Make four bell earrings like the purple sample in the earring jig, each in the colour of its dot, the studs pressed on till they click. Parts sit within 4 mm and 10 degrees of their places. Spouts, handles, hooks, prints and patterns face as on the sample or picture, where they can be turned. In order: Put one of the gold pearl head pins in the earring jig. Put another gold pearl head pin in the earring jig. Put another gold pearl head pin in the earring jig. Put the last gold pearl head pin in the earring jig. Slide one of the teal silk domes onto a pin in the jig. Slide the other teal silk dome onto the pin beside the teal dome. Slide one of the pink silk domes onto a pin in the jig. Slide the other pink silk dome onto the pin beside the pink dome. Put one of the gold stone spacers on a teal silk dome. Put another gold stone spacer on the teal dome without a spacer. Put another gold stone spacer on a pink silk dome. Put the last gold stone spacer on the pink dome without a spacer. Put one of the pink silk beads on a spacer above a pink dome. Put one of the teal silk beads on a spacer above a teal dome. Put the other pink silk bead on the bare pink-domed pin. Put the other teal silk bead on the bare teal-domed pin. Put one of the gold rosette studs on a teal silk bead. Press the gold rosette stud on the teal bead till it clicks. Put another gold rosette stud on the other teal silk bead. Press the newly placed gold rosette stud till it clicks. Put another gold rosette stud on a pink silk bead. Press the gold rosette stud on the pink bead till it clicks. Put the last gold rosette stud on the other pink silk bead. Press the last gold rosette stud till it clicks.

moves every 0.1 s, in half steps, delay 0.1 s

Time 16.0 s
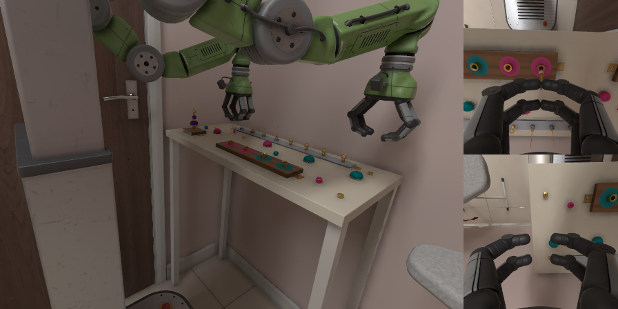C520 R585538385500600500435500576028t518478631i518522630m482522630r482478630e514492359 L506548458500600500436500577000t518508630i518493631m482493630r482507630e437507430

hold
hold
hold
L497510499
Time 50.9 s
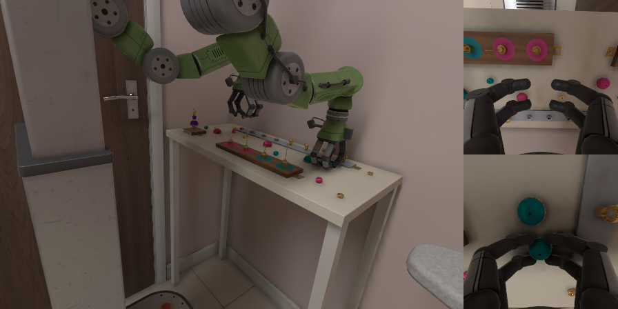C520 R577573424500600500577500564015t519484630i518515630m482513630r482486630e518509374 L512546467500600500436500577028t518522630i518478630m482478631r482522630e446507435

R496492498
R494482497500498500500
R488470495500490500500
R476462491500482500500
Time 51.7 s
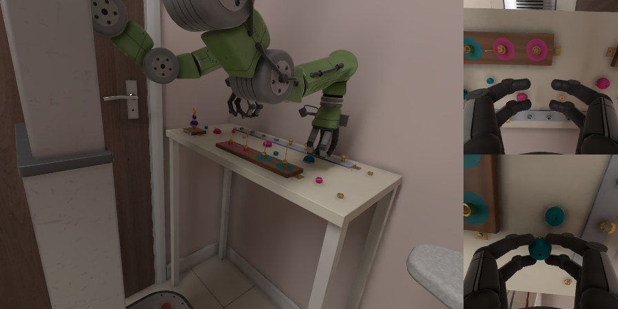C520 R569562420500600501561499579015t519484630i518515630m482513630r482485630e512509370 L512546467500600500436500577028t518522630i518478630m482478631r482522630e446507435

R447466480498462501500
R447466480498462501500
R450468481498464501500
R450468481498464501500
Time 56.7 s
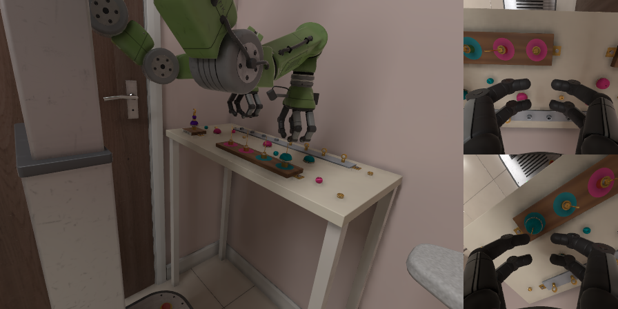C520 R546551415500600500480500598029t519478630i518522631m482522630r482478631e496504357 L512546467500600500436500577028t518522630i518478630m482478631r482522630e446508435

R546534543502466499500
R545534541502466499500
R543532542502466499500
R543532542502468499500
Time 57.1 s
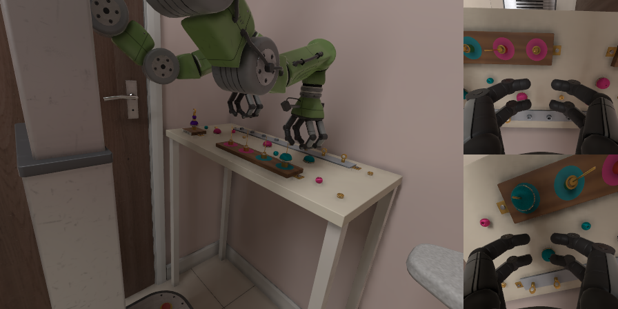C520 R556559424499600499456500590029t519478630i518522631m482522630r482478631e504505366 L512546467500600500436500577028t518522630i518478630m482478631r482522630e446508435

R540530537502470499500
R534526531502474499500
R525518523502482499500
R514510513502490499500
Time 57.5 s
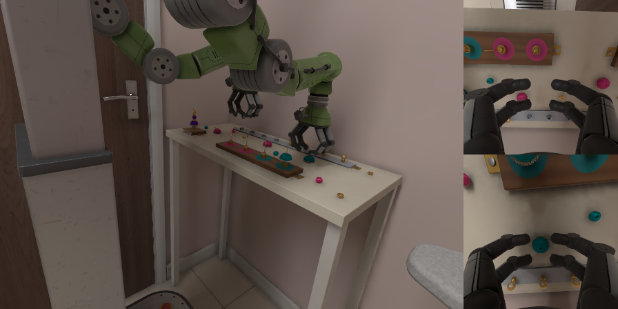C520 R565565432499600499438500579029t519478630i518522631m482522630r482478631e512504374 L512546467500600500436500577028t518522630i518478630m482478631r482522630e446508435

R505504504
R500500500501498497500
hold
R497498499
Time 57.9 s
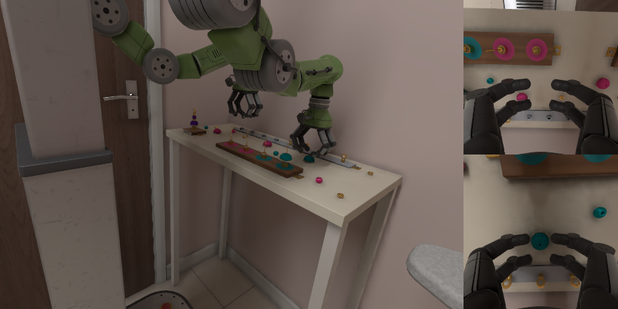C520 R566566433500600500436500577029t519478630i518522631m482522630r482478631e514504376 L512546467500600500436500577028t518522630i518478630m482478631r482522630e446508435

hold
hold
R502510499
R503520501
R502526499
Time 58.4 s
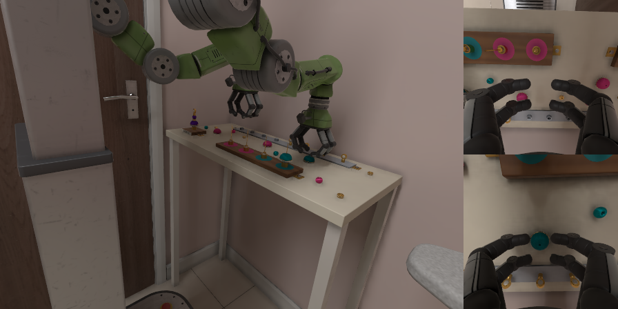C520 R566567433500600500436500577029t519478630i518522631m482522630r482478631e514504376 L512546467500600500436500577028t518522630i518478630m482478631r482522630e446508435

R499526498t500504500i500497500m500498500r500503500
R499520498t500506500i500495500m500495500r500505500
R499510498i500495500r500505500
R499504498t500503500i500495500m500495500r500505500
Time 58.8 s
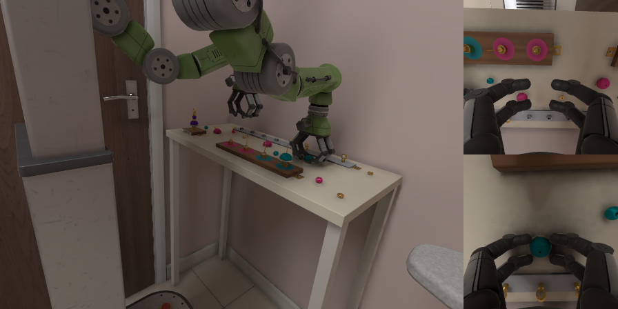C520 R567572433500600500436500577023t519481630i518520631m482520630r482480631e514505376 L512546467500600500436500577028t518522630i518478630m482478631r482522630e446508435

R497502499t500502500i500495500m500495500r500505500
Rt500502500i500495500r500505500
Rt500498500i500499500m500499500r500501500
Rt500500499i500496498m500497499r500504498
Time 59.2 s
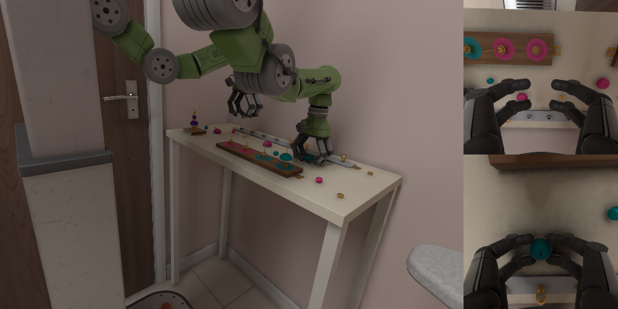C520 R567573433500600500436500577016t519484631i518515631m482515631r482485631e514506376 L512546467500600500436500577028t518522630i518478630m482478631r482522630e446508435

Rt500502498i500495497m500495497r500505497
hold
Rm500497498
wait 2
R499490498
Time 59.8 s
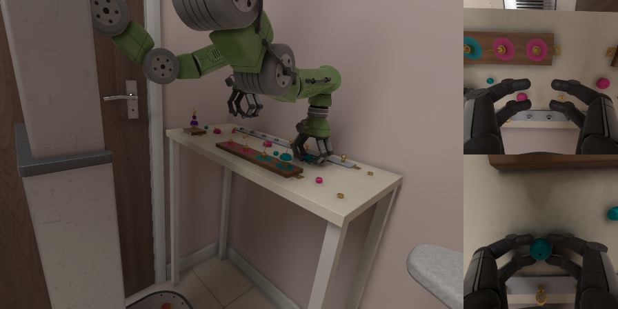C520 R567573433500600500436500577016t519484630i518515631m482514630r482485631e514506376 L512546467500600500436500577028t518522630i518478630m482478631r482522630e446508435

R496480498
R488466495
R475454493
R455448489
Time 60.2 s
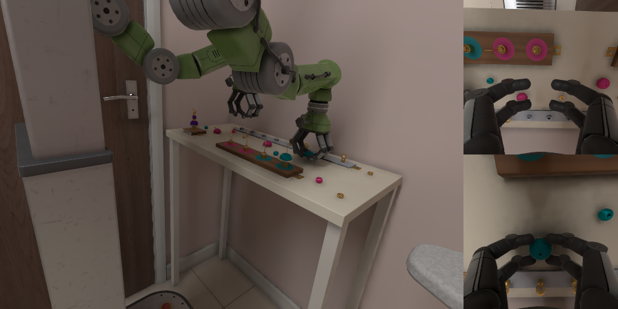C520 R565568433500600500436500577016t519484630i518515631m482514630r482485631e513505375 L512546467500600500436500577028t518522630i518478630m482478631r482522630e446508435

R436448486501500502500
R424450484
R418452483
R416452482
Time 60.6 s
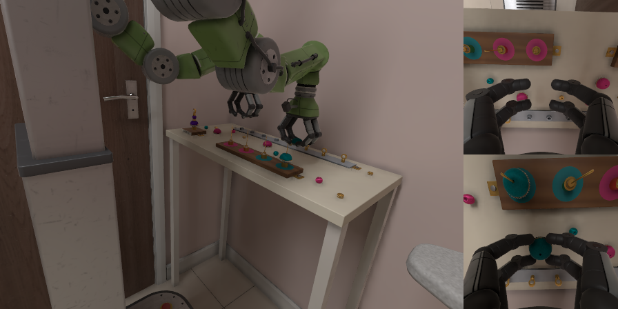C520 R551557430500600501436499577016t519484630i518515631m482514630r482485631e506505369 L512546467500600500436500577028t518522630i518478630m482478631r482522630e446508435

R417454481
R420460482
R428470484
R445486488
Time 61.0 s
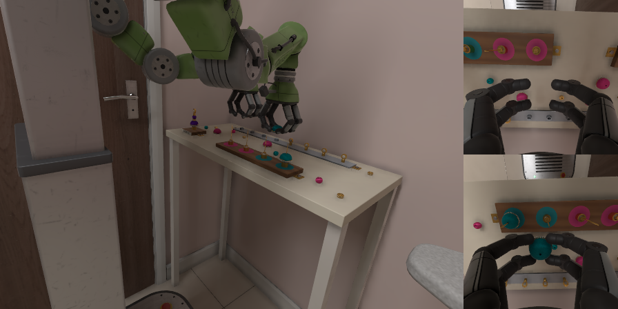C520 R534548426500600501436499577016t519484630i518515631m482514630r482485631e497503361 L512546467500600500436500577028t518522630i518478630m482478631r482522630e446508435

R463502492
R482510497
R495512499
hold
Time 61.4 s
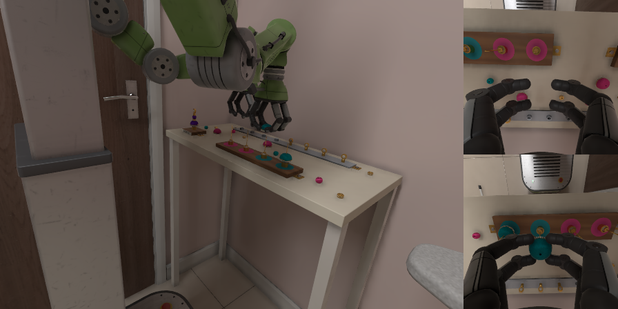C520 R528548425500600500436500577016t519484630i518515631m482514630r482485631e494503358 L512546467500600500436500577028t518522630i518478630m482478631r482522630e446508435

hold
hold
hold
R499506498
R499512498
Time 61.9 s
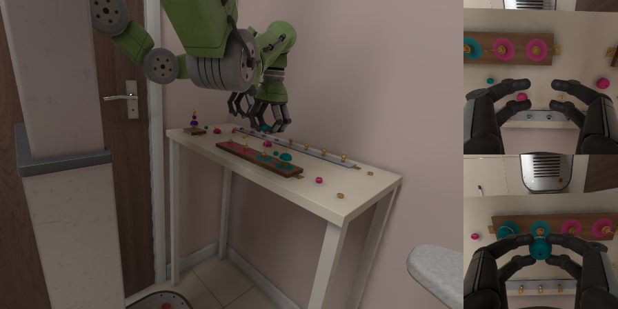C520 R528549425500600500436499577016t519484630i518515631m482514630r482485631e494504357 L512546467500600500436500577028t518522630i518478630m482478631r482522630e446508435

R499514498
R499512498
R497514499
R496516498
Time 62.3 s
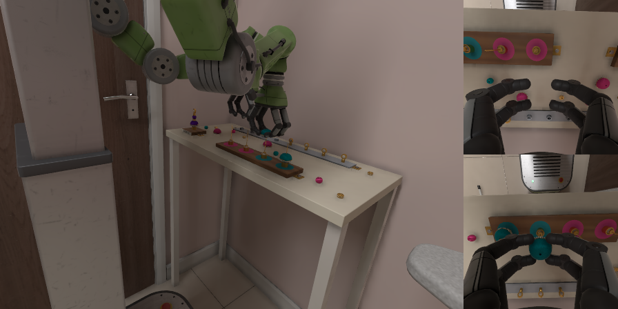C520 R528552425499600500436499577016t519484630i518515631m482514630r482485631e494505357 L512546467500600500436500577028t518522630i518478630m482478631r482522630e446508435

R499524498
R499532498
R499534498
R497534499
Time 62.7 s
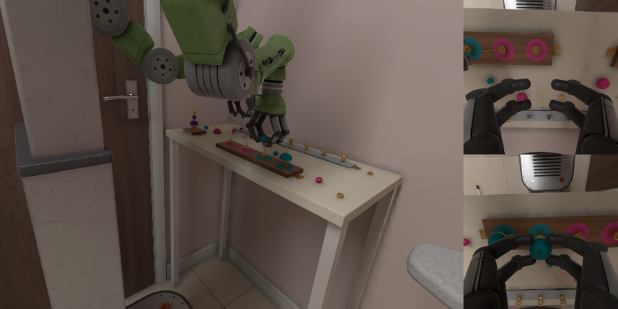C520 R528558425499600500436499577016t519484630i518515631m482514630r482485631e494507357 L512546467500600500436500577028t518522630i518478630m482478631r482522630e446508435

R499528498
R499520498
R499512498
R497508499
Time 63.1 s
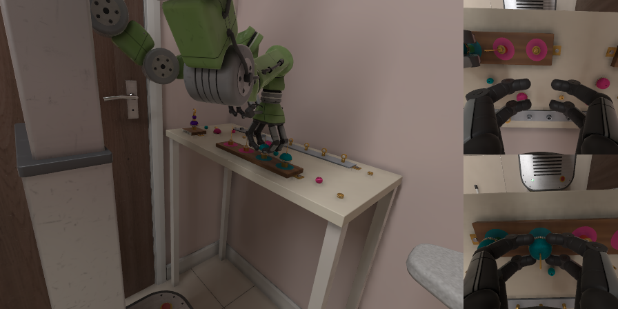C520 R528564425499600500436499577016t519484630i518515631m482514630r482485631e494510356 L512546467500600500436500577028t518522630i518478630m482478631r482522630e446508435

hold
R499500498
hold
hold
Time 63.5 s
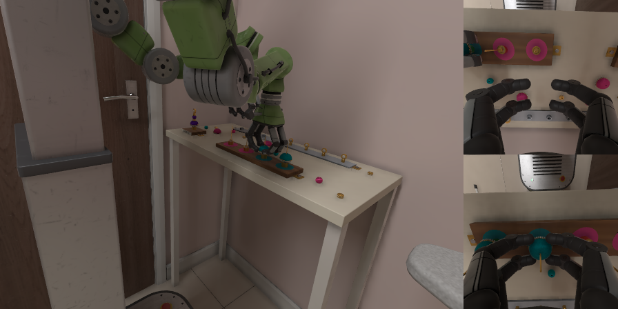C520 R528564425499600500436499577016t519484630i518515631m482514630r482485631e494510356 L512546467500600500436500577028t518522630i518478630m482478631r482522630e446508435

Rt500501500i500496498m500498500r500504498
R499500498i500499499m500499500r500502499
Rt500499500i500501500m500501500r500499500
Rt500498500
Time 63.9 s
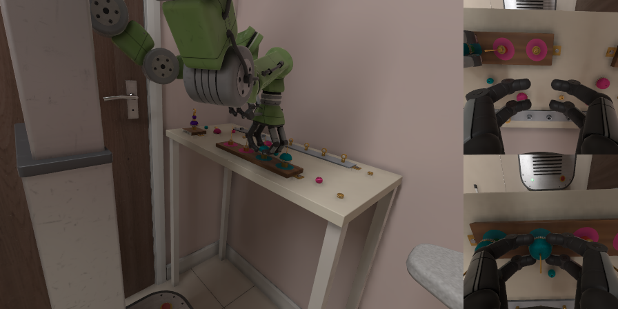C520 R528565425500600500436499577016t519484630i518515631m482514630r482485631e494510356 L512546467500600500436500577028t518522630i518478630m482478631r482522630e446508435

R497498499t500497500i500502500m500502500r500497500
R497496499t500497500i500503500m500503500r500497500
R499488498t500496500i500506500m500506500r500494500 L497498502
R499480498 L492496509
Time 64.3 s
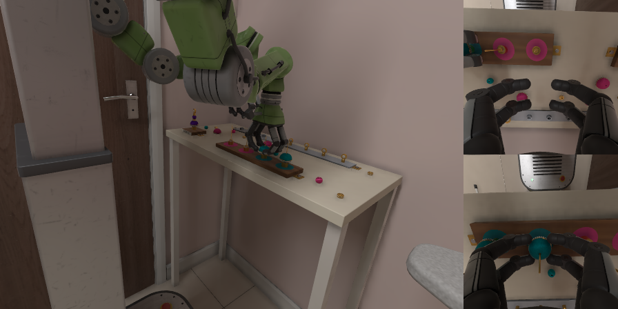C520 R528564425500600500436499577022t519480630i518518631m482517630r482482631e494510356 L512546467500600500436500577028t518522630i518478630m482478631r482522630e446508435

R499464498r500497500e501498502 L482502524500498500500e493492504
R502450499 L473512541500496500500
R511442496 L462524559500494500500
R526444492t500504501i500497500m500498501r500503500 L453536571500494500500
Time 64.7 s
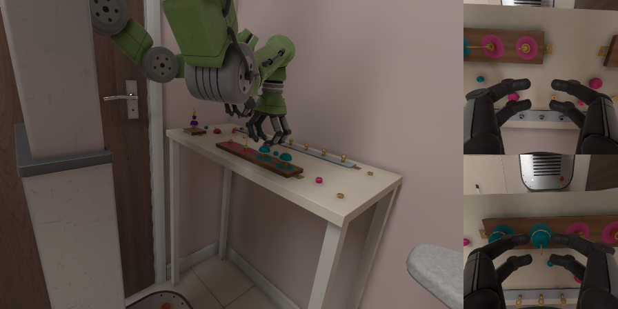C520 R529556424500600501436499577029t519478630i518522631m482521630r482478631e494509356 L508548474500600499434500575028t518522630i518478630m482478631r482522630e445507436

R546456487t500503500i500497499m500498500r500503499 L451540575502494499500
R565466481t500504499i500495498m500495498r500505498 L450542577502494499500
R577476476t500499500i500499500m500499500r500501500 L451542575503494501500
R580482474499500498500t500501499i500497499m500497499r500503499 L451542575503494501500
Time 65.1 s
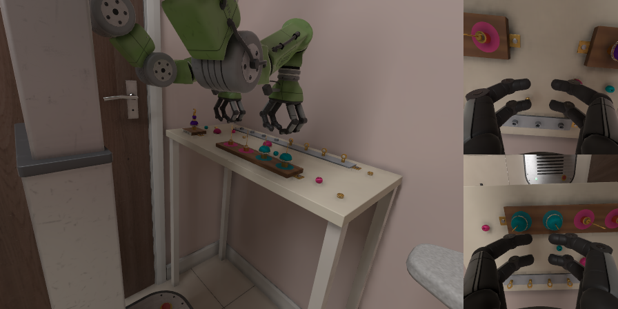C520 R540547421499600501436499577021t519481630i518518630m482518630r482482630e497504359 L498557491500600499431501572028t518522630i518478630m482478631r482522630e442510439

R566490478t500500501i500500501m500501501r500499501e521478513 L456538567e497508511
R550498483t500501500i500498500m500498500r500502500 L461530557502496499500
R529502490i500501501m500501501r500499501 L473520541
R511504496 L482512524501498502500
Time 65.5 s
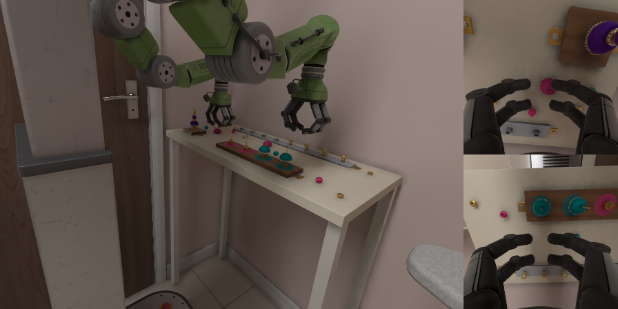C520 R553545417499600500436499577020t519481630i518517630m482517630r482483630e501500362 L489565505500600499429501570028t518522630i518478630m482478631r482522630e442512444

R502504496 L490504510501498502500
hold
hold
hold
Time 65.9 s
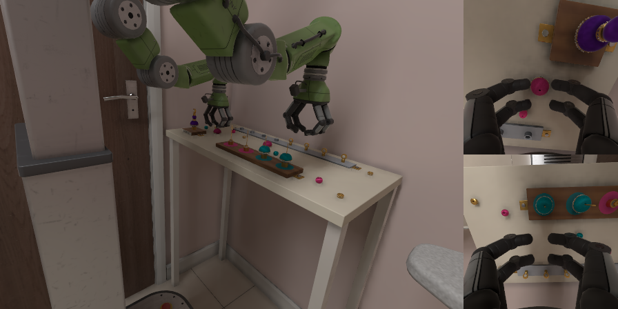C520 R554546417500600500436500577021t519481630i518518631m482518631r482482631e502501362 L487566507500600499428500569028t518522630i518478630m482478631r482522630e442512446

hold
hold
L501500497
hold
L501498497
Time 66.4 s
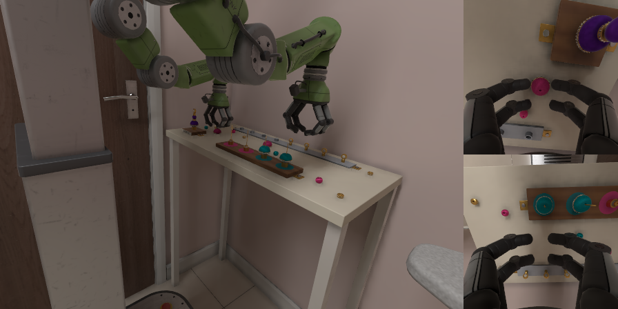C520 R554546417500600500436500577021t519481630i518518631m482518631r482482631e502501362 L488566507500600500428500569028t518522630i518478630m482478631r482522630e442512446

R499498498
hold
L499500498
L500510500
L503520501
L502526499
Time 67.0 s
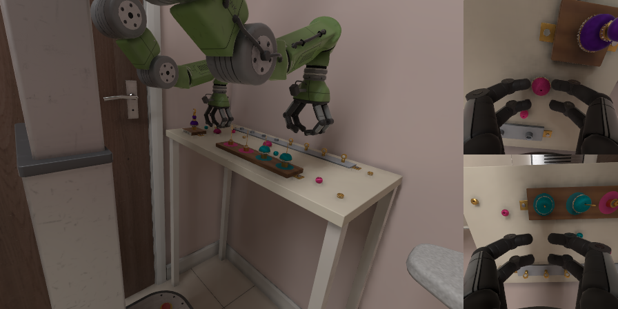C520 R554546417500600500436500577021t519482630i518518631m482518631r482482631e502501362 L488567507500600500428500569028t518522630i518478630m482478631r482522630e442512446

L499524498t500496500i500502500m500503500r500497500
L499518498t500494500i500505500m500505500r500495500
L497512499m500505500
Lt500497500i500505500m500505500r500495500
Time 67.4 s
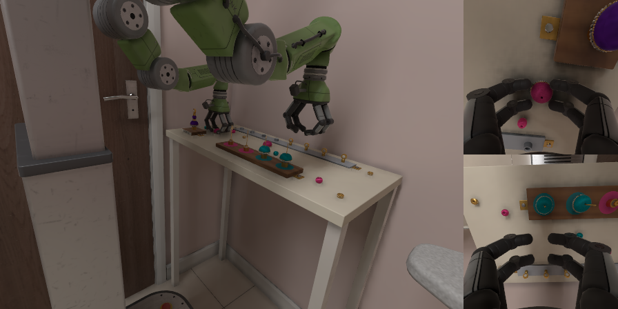C520 R554546417500600500436500577021t519482630i518518631m482518631r482482631e502501362 L488572507500600500428500569023t518519630i518479630m482480631r482519630e442513446

Lt500498500i500505500m500505500r500495500
Lt500498500i500505500m500505500r500495500
Lt500502500i500505500m500501500r500495500
L499500498t500500499i500502499m500502499r500498499
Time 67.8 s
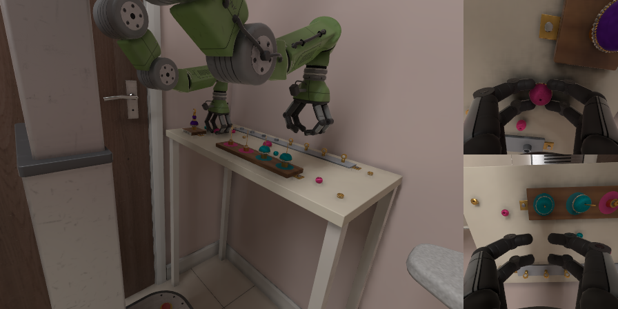C520 R554546417500600500436500577021t519481630i518518631m482518631r482482631e502501362 L488573507500600500428500569015t518516631i518485631m482485631r482514631e442513446

Lt500498498i500504497m500505497r500495497
hold
hold
L499490498t500499500i500503499m500503498r500496498
L500480496
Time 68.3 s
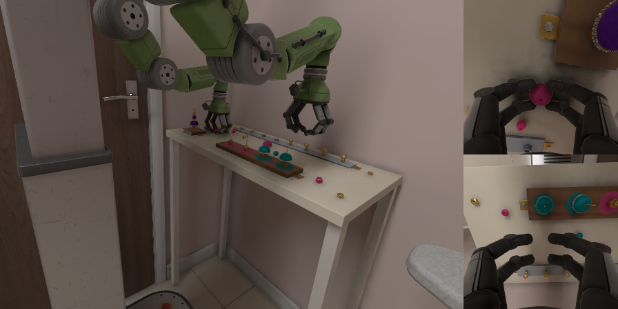C520 R554546417500600500436500577021t519482630i518518631m482518631r482482631e502501362 L488573507500600500428500569014t518515630i518485630m482486630r482514631e442513446

L504466486
L507456473
L513452451
L518454432i500504498m500504498
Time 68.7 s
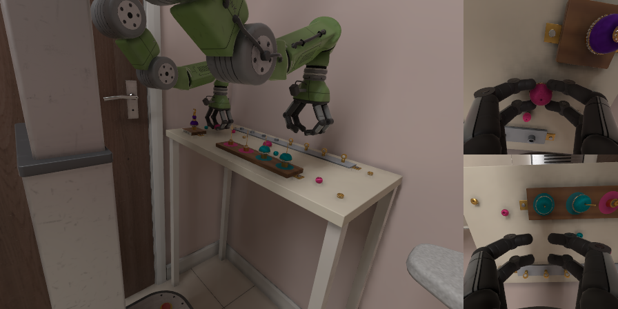C520 R554546417500600500436500577021t519482630i518518631m482518631r482482631e502501362 L489567504500600500428500569014t518515630i518485630m482486630r482515631e441512444

L520458419t500499499r500495497
L522460411
L525462407
L526464409
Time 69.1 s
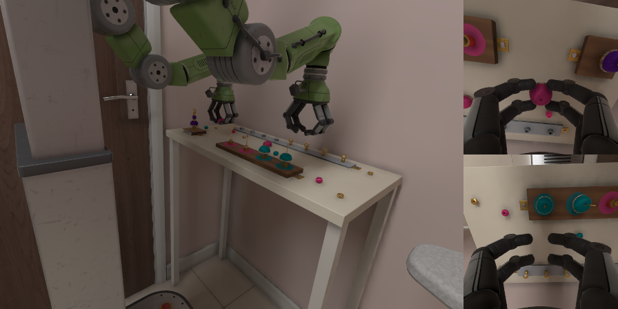C520 R554546417500600500436500577021t519481630i518518631m482518631r482482631e502501362 L493557488500600500428500569014t518515630i518485630m482486630r482515630e438512436

L524464410
L524464410
L522468414
L519476422
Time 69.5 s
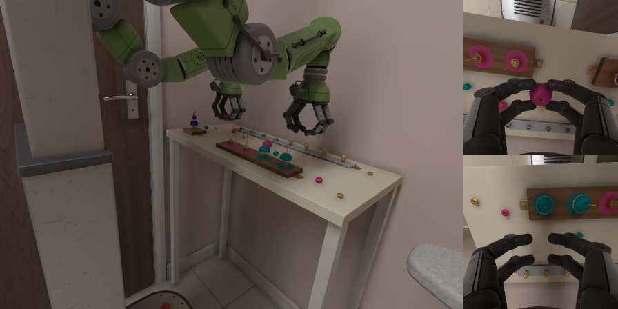C520 R554546417500600500436500577021t519482630i518518631m482518631r482482631e502501362 L499550469500600501428499569014t518515630i518485630m482486630r482515630e435510431

L514490441
L510504462
L505512481
L500512493
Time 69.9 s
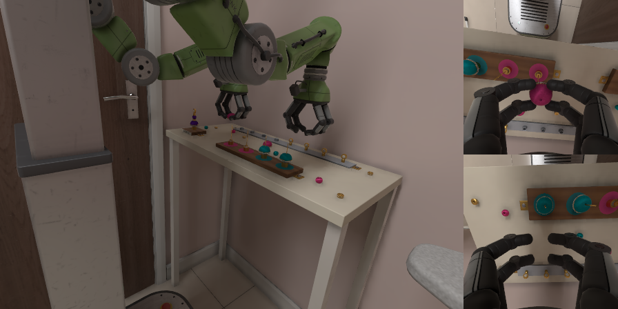C520 R554546417500600500436500577021t519482630i518518631m482518631r482482631e502501362 L502547456500600500428499569014t518515630i518485630m482486630r482515630e435509429

L499506498
Lr500495498
hold
hold
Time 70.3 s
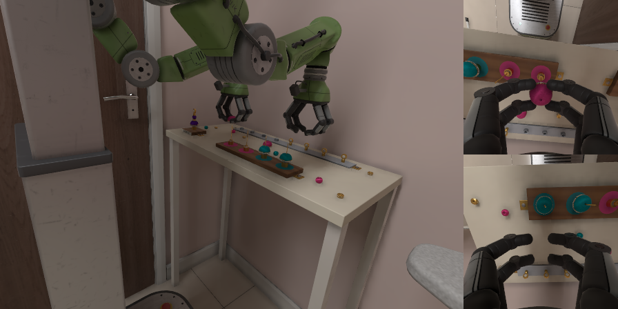C520 R554546417500600500436500577021t519482630i518518631m482518631r482482631e502501362 L503549455500600500428500569014t518515630i518485630m482486630r482515630e434510429

L497506499
L497512499
L497514499
L497512499e495500499
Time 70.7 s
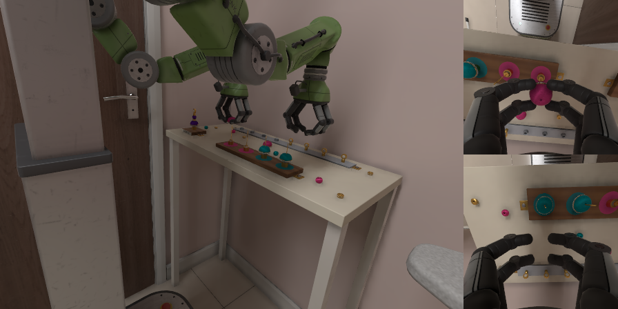C520 R554546417500600500436500577021t519482630i518518631m482518631r482482631e502501362 L502550455500600500428500569014t518515630i518485630m482486630r482515631e434511429

L498514497e494498497
L499516498
L497524499
L498532501
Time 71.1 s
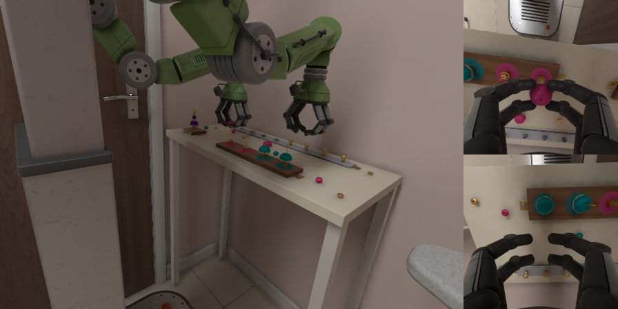C520 R554546417500600500436500577021t519482630i518518631m482518631r482482631e502500362 L502554455499600500428500569014t518515630i518485630m482486630r482515631e433512428

L499536498
L499532498
L499526498
L497520499
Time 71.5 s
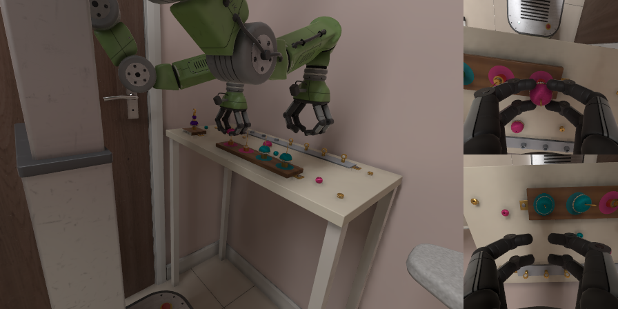C520 R554546417500600500436500577021t519482630i518518631m482518631r482482631e502500362 L502561455499600499428500569014t518515630i518485630m482486630r482515631e432514428

L497514499
L497508499
L499502498
hold
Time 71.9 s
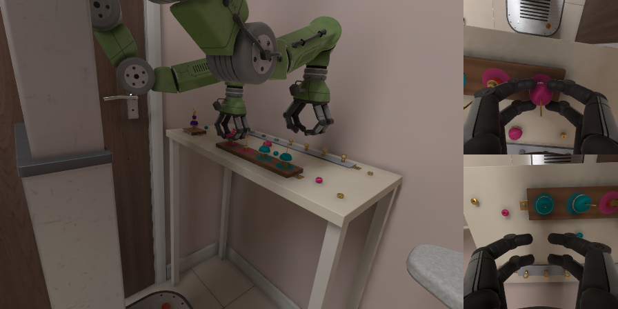C520 R554546417500600500436500577021t519482630i518518631m482518631r482482631e502500362 L502565455500600500428500569014t518515630i518485630m482486630r482515631e432515428

hold
hold
L497500499
Li500502499m500501499r500498499
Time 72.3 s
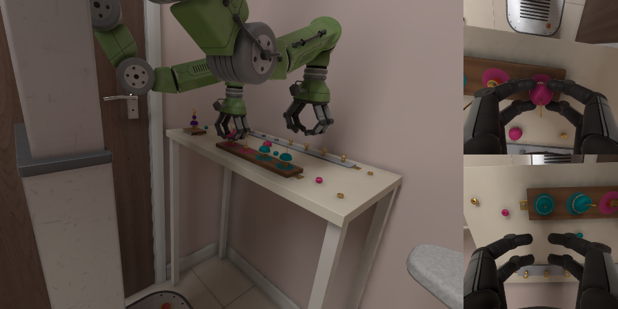C520 R554546417500600500436500577021t519482630i518518631m482518631r482482631e502500362 L502565455500600500428500569014t518515630i518485630m482486630r482515631e432515428

Lt500501500i500499500m500499500r500501500
hold
L499498498t500502500i500498500m500498500r500502500
L499496498t500503500i500497500m500497500r500503500
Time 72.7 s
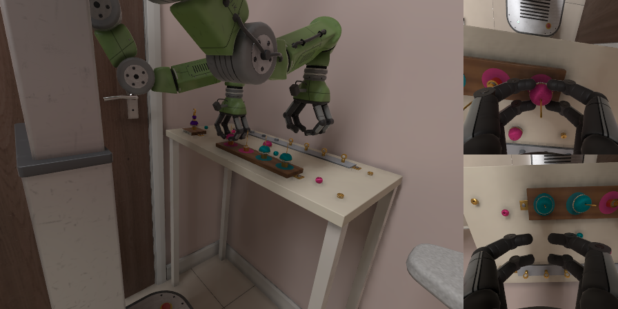C520 R554546417500600500436500577021t519482630i518518631m482518631r482482631e502500362 L502565455500600500428500569015t518516630i518485630m482485630r482515630e431515428

L499490498t500505500i500495500m500494500r500506500
L499480498i500495500m500494500
L500460500t500503501r500504500
L500446500
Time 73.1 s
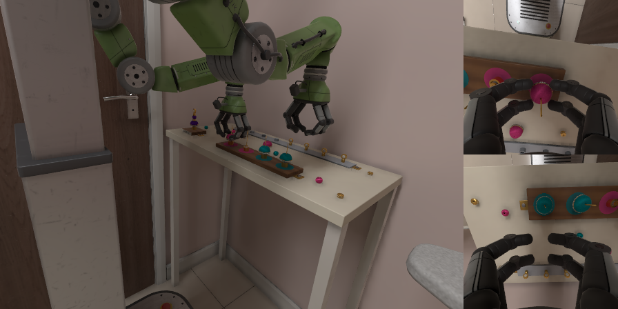C520 R554546417500600500436500577021t519482630i518518631m482518631r482482631e502500362 L502563455500600500428500569024t518521630i518480630m482480630r482520631e432515428

L506444503
L517452506500502500500
L537476516500504500500
L554502522500506500500
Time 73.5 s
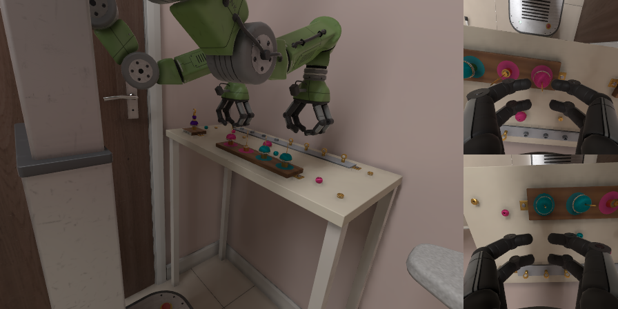C520 R554546417500600500436500577021t519482630i518518631m482518631r482482631e502500362 L504552456500600500428500570028t518522631i518479630m482478630r482522631e435511429

R500500500 L569524527500506500500
L576536532500506500500
L579542533502506499500
L579542533501506497500
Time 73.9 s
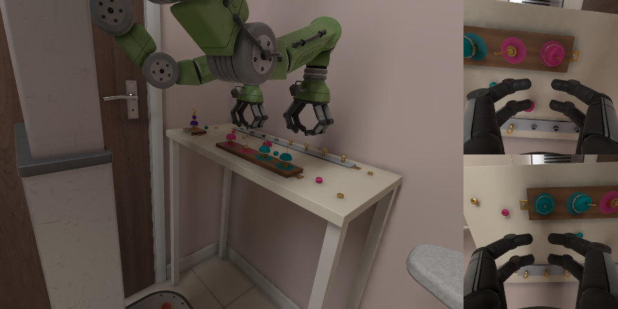C520 R554546417500600500436500577021t519482630i518518631m482518631r482482631e502500362 L518556461499600499431500573028t518522631i518479630m482478630r482522631e449511434

L572538528501506497500
L560530523501506497500
L542522517
L525514511501502497500
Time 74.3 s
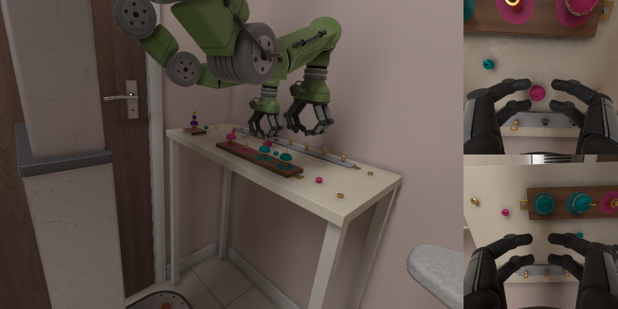C520 R554546417500600500436500577021t519482630i518518631m482518631r482482631e502500362 L534564468499600500435499576028t518522631i518479630m482478630r482522631e463508440

L509506504
hold
hold
hold
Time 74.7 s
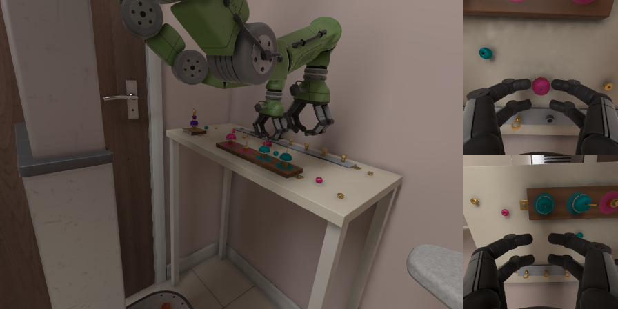C520 R554546417500600500436500577021t519482630i518518631m482518631r482482631e502500362 L538566469499600500436500577028t518522631i518479630m482478630r482522631e466507441

hold
L498500501
hold
hold
